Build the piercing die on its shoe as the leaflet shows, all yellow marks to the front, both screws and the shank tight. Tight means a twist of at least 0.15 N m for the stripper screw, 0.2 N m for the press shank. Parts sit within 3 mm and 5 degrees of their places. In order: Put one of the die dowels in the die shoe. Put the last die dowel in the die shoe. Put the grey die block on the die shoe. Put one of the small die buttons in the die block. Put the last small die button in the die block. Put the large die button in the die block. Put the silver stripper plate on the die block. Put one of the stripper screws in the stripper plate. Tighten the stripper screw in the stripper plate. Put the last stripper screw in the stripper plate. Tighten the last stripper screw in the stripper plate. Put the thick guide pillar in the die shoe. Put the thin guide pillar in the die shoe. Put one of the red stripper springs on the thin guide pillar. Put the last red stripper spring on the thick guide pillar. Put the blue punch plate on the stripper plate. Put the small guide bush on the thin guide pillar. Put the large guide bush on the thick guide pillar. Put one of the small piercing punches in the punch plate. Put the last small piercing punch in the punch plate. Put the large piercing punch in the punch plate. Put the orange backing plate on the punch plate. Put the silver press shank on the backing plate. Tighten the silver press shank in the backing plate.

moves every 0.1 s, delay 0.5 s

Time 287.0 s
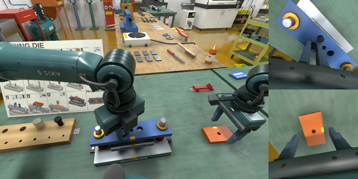C540 R576597308500600500492500600076e629541256 L490584297499600501579500561013e415527299 E492540

hold
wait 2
L500499499
L499490499
L497480501
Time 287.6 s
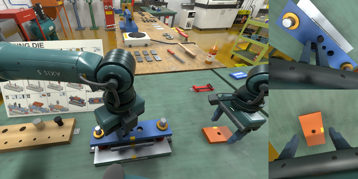C540 R576597308500600500492500600076e629541256 L490584297499600501579500561019e415527299 E492540

L485474505
L471475510500500500515
L460484513
L454495515
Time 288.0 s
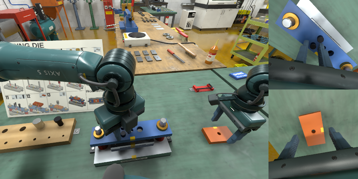C540 R576597308500600500492500600076e629541256 L490582297499600501579500561024e415526298 E492540

L452502516
L453506516499500500500
L453509515
L453510516e471509474
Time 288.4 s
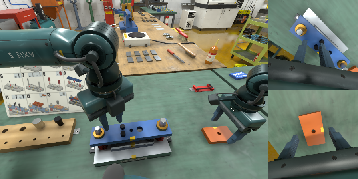C540 R576597308500600500492500600076e629541256 L478572301500600501580499561039e404523293 E492540

L453511516
L454512516
L455516514
L459518513
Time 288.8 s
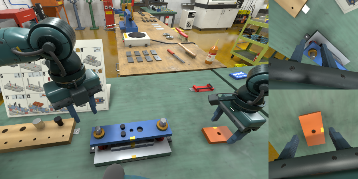C540 R576597308500600500492500600076e629541256 L457574308500600500580500561039e387528282 E492540

L470519510
L482518506
L493511503
hold
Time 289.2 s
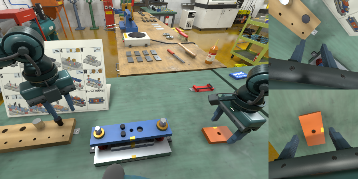C540 R576597308500600500492500600076e629541256 L437580315500600500580500561039e377533271 E492540

L500500500
hold
L500501500
L501507500
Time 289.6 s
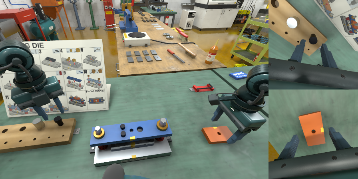C540 R576597308500600500492500600076e629541256 L428587318500600500579500561039e374537267 E492540

L502514500
L501516500
L500513499
L500507499
hold
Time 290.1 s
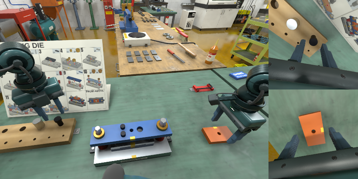C540 R576597308500600500492500600076e629541256 L428589318500600500579500561039e373537267 E492540

hold
L500500500500500500461
hold
hold
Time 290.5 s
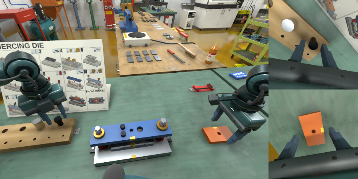C540 R576597308500600500492500600076e629541256 L428594318500600500579500561039e373540267 E492540

hold
hold
hold
hold
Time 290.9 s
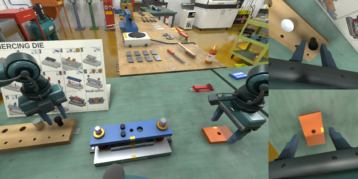C540 R576597308500600500492500600076e629541256 L428594318500600500579500561028e373540267 E492540

hold
L500489500
L501477500e501489501
L507467499e504485505
L515462497e507483509
L529466494e513482516
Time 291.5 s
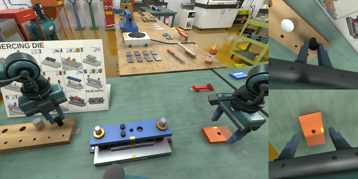C540 R576597308500600500492500600076e629541256 L428594318500600500579500561022e373540267 E492540

L541474491
L549483490
L551488489
L552491489
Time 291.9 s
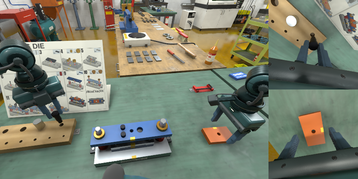C540 R576598308500600500492500600076e629541256 L431582317500600501579500561022e375534268 E492540

L552491489
L552491489e538486526
L552491489e540485523
L552491489e543487521
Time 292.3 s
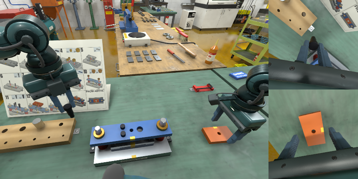C540 R576597308500600500492500600076e629541256 L451572313499600500580500561022e385528280 E492540

L552492489e545489518
L551495489e546490515
L548500490e544494512
L535509493e532500508
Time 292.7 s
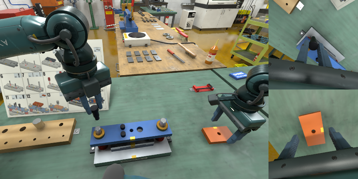C540 R576597308500600500492500600076e629541256 L475569308499600500580500561022e402522292 E492540

L521515496
L508511498
hold
hold
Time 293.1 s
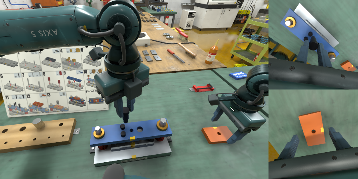C540 R576597308500600500492500600076e629541256 L495566303499600500580501561022e418518297 E492540

hold
L500500500
L500502500
L500503500
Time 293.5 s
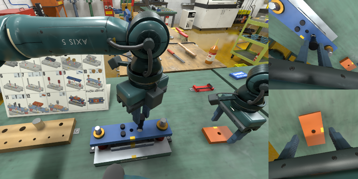C540 R576597308500600500492500600076e629541256 L503570301500600500580500561022e428519300 E492540

L500504499
L500505499
L500505500
L500505500
L500505500
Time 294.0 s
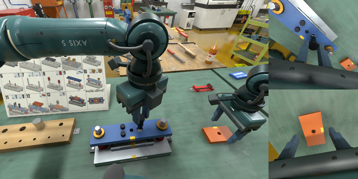C540 R576597308500600500492500600076e629541256 L503571302500600500580500561022e428519300 E492540

L500505500
L500505500
L500505500
L500505500
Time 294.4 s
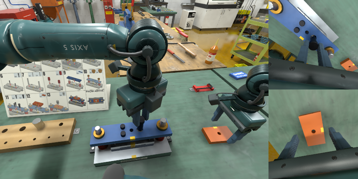C540 R576597308500600500492500600076e629541256 L503574301500600500580500561022e428520300 E492540

L500505500
L500505500
L500506500
L500505500
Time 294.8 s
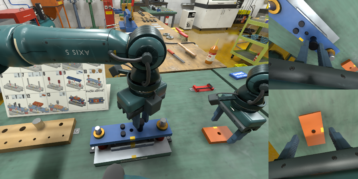C540 R576597308500600500492500600076e629541256 L503576301500600500580500561022e428522300 E492540

L500505500
L500505500
L500505500
L500505500
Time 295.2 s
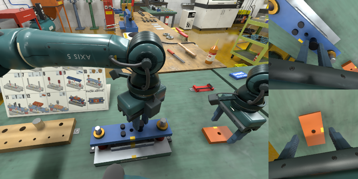C540 R576597308500600500492500600076e629541256 L503578301500600500580500561022e428523301 E492540

L500505500
L500505500
L500505500
hold
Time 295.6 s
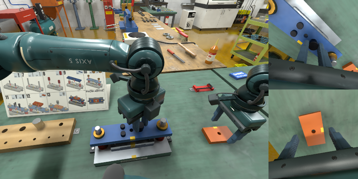C540 R576597308500600500492500600076e629541256 L503581301500600500580500561022e428524301 E492540

hold
hold
hold
hold
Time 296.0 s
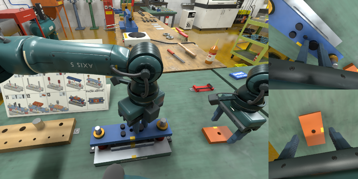C540 R576597308500600500492500600076e629541256 L503583302500600500580500561022e428525301 E492540

L501500499
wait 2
L500501499500500500511
R500502500 L500499499
R501509500500501500500 L500489500
R502517500 L496479501
R501519500 L481476503
R500515500500500500460 L466477505500500500508
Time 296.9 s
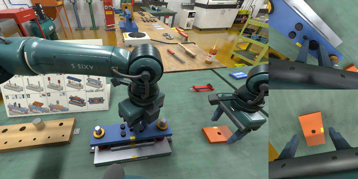C540 R576597308500600500492500600076e629541256 L503583301500600500580500561029e428525301 E492540

R499508500500500500460 L454485507
R500503500500500500460 L450493507499500500500
R500500500500500500460 L449499507
R500500500500500500460 L448502507e455507477
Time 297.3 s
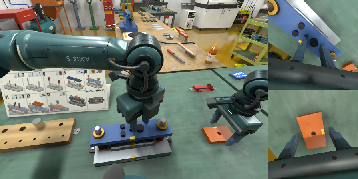C540 R576603309500600500493500600076e629542256 L499576302500600500580500561033e424522300 E492540

R500500500500500500490 L449504507e458506474
R500500500500500500490 L449505508
R500500500500500500490 L449506508
L449507507
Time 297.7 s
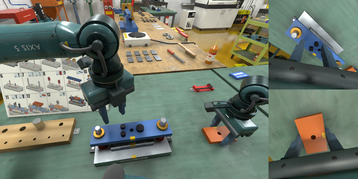C540 R576605309500600500493500600056e629542257 L478572305500600500579500561041e404523293 E492540

L449508507
L450509508
L450510508
L450511507e481506469
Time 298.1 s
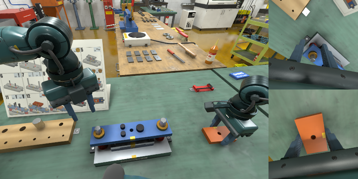C540 R576605309500600500493500600056e629542257 L455574309500600500579500561041e386527280 E492540

L451513507
L455515507
L466517505
L478516503
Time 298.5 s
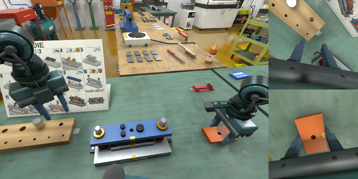C540 R576605309500600499493500600056e629542257 L433578312500600500579500561041e374533266 E492540

L490510502
hold
hold
hold
